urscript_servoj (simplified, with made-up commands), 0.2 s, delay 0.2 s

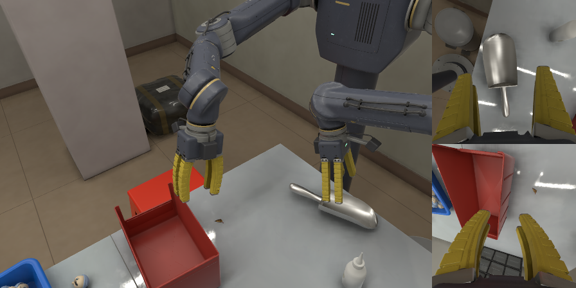R joints 84 3 -77 50 -140 96 -58, 814 19 1041, 30 9 -95, -93 26 -27, 56. L joints 87 37 -103 119 -149 121 -32, 505 228 949, 11 35 -93, 96 23 19, 110. Camera 1132 463 1632, -51 -58 -64, -71 71 -7
right: servoj([1.4746, 0.0471, -1.3497, 0.8751, -2.4494, 1.6738, -1.0135])
right: rq_move(125)
left: servoj([1.5207, 0.6380, -1.8041, 2.0846, -2.6018, 2.1076, -0.5549])
left: rq_move(0)

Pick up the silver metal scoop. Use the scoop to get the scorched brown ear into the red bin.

right: servoj([1.4422, 0.0159, -1.3469, 0.8035, -2.4487, 1.6093, -1.0244])
right: rq_move(127)
left: servoj([1.5100, 0.6387, -1.8070, 2.0826, -2.6096, 2.0968, -0.5500])
